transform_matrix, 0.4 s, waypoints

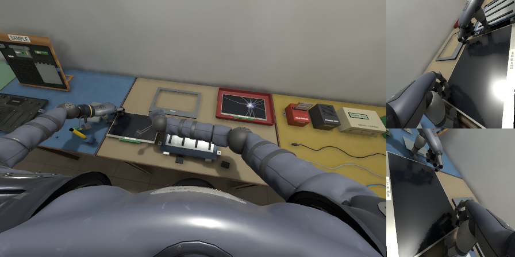R 463 237 15, 13 4 -99, 81 58 12, 32, tips 13 14 108, 16 79 108, 6 43 74, -10 40 66, -21 39 60. L 479 471 18, 13 -6 -99, -70 70 -13, 33, tips 13 -13 109, 16 -79 109, 6 -44 74, -10 -40 66, -21 -39 60. Base. Head 5 62. Camera 114 6 649, 47 4 -88, 9 -100 0
right matrix: -0.575 0.808 0.127 0.463 0.817 0.576 0.037 0.237 -0.043 0.125 -0.991 0.015; gripper: 0.032; thumb: 0.013 0.014 0.108; index: 0.016 0.079 0.108; middle: 0.006 0.043 0.074; ring: -0.010 0.040 0.066; little: -0.021 0.039 0.060
left matrix: -0.700 -0.703 0.126 0.479 -0.713 0.699 -0.058 0.471 -0.047 -0.130 -0.990 0.018; gripper: 0.033; thumb: 0.013 -0.013 0.109; index: 0.016 -0.079 0.109; middle: 0.006 -0.044 0.074; ring: -0.010 -0.040 0.066; little: -0.021 -0.039 0.060
base: 0.000 0.000 0.000
head: 0.085 1.083

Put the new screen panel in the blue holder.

right matrix: -0.572 0.808 0.138 0.462 0.818 0.574 0.029 0.232 -0.056 0.129 -0.990 0.040; gripper: 0.031; thumb: 0.017 0.015 0.108; index: 0.016 0.079 0.109; middle: 0.006 0.044 0.074; ring: -0.010 0.040 0.065
left matrix: -0.699 -0.702 0.136 0.478 -0.713 0.699 -0.061 0.456 -0.053 -0.139 -0.989 0.041; gripper: 0.031; thumb: 0.017 -0.015 0.107; ring: -0.010 -0.041 0.066
base: 0.000 0.000 0.001
